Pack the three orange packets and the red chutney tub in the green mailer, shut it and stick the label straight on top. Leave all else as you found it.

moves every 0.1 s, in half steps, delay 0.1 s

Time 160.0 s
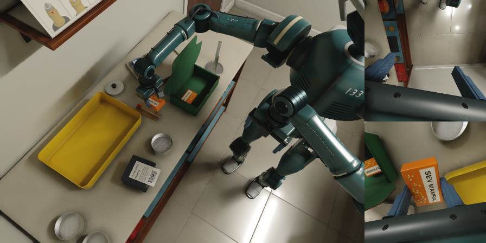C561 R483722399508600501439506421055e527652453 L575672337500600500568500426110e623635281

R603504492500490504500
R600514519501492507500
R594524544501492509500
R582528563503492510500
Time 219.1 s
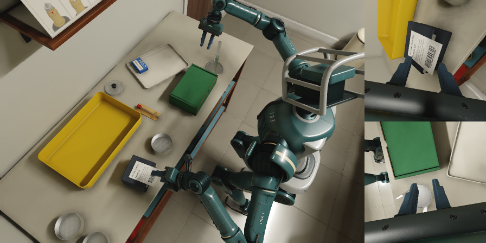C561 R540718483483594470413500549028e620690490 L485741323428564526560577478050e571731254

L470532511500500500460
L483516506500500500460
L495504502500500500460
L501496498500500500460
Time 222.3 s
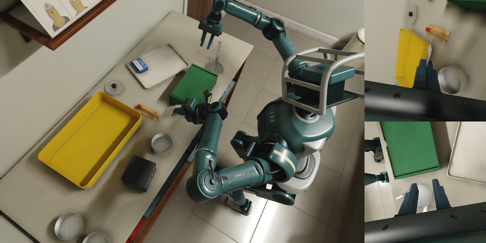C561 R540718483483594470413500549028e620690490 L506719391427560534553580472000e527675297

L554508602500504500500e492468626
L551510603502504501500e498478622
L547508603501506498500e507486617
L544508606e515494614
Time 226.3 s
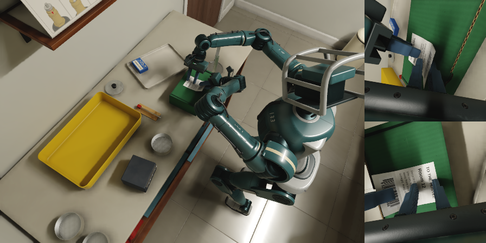C561 R524747450482594470413499549028e607701484 L538743442431561538553579470012e534677368

L526496483501504498500
R501514498 L526494478499506497500
R503500497 L518488466497512497500
R509484493 L502478453496516494540
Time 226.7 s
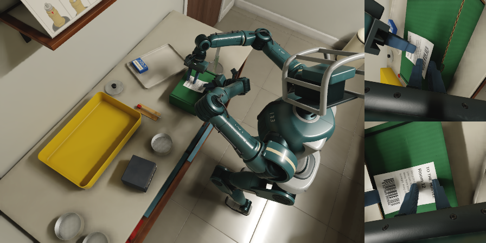C561 R524747449482594471413499549028e607701484 L543742439433562540553578468012e534676367

R529480482 L485470440496520494540
R547484474 L478464431496522494540
R543502479 L472462426496522494540
R528514485 L467458426496520494540e477482365
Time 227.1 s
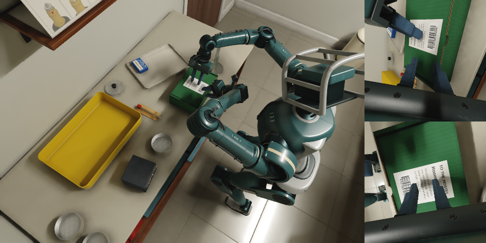C561 R531744445483594471413500549028e611700486 L540735425443566548551575458034e527671349

R514522493 L466458424495518496540e489488362
R505520498 L468460425495516496540e498500366
R500512500 L468464425495516496540e506512367
L470468430495514496540
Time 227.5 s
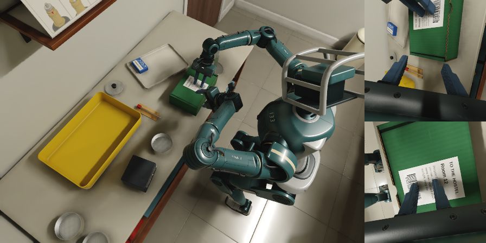C561 R534747444482594470413499549028e613701488 L533726409452570553547572449070e524669320

L479482455496508499535
hold
hold
hold
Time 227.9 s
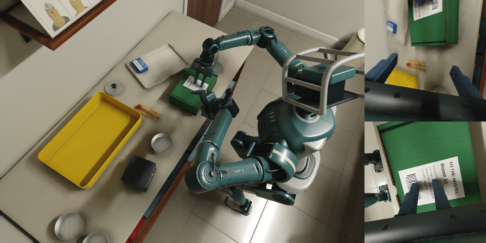C561 R534747444482594470413499549028e613701488 L530723402455571554545570445106e525672303

hold
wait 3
L497502501
hold
hold
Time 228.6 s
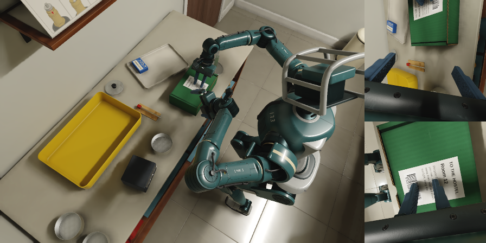C561 R534747444482594470413499549028e613701488 L530723402455571554545570445110e525672303

hold
R500480500
R503448503501500498540
R515422517500500500540
R532418532500498500540 L501498498
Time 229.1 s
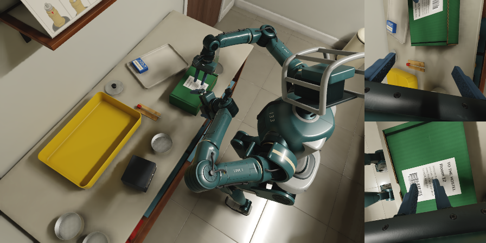C561 R534740445483594471413500549034e613699488 L529723402455571554545570445110e525672303

R552424547498498499540
R566434550500500500540
R577450555500500500540e577484529
R578462553500500500540e578488525
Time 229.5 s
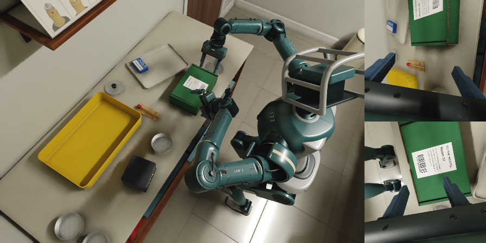C561 R546725454483594471413499549070e623693492 L529723402455571554545570445110e525672303

R550480535500500500536
R519494512
hold
hold
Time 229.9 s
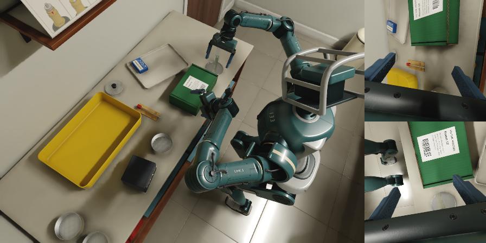C561 R555722460482594471413499549106e634692495 L529723402455571554545570445110e525672303

hold
hold
hold
hold
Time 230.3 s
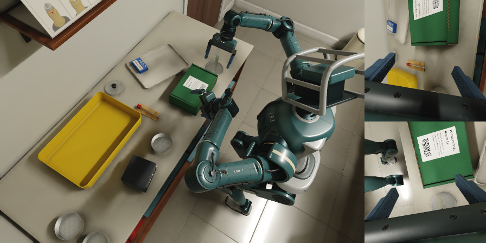C561 R555722460483594471413499549110e634692495 L529723402455571554545570445110e525672303

hold
hold
hold
hold
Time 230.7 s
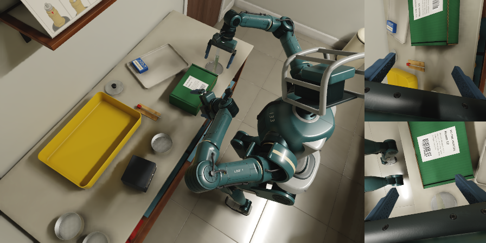C561 R555722460483594471413500549110e634692495 L530723402455571554545570445110e525672303

done
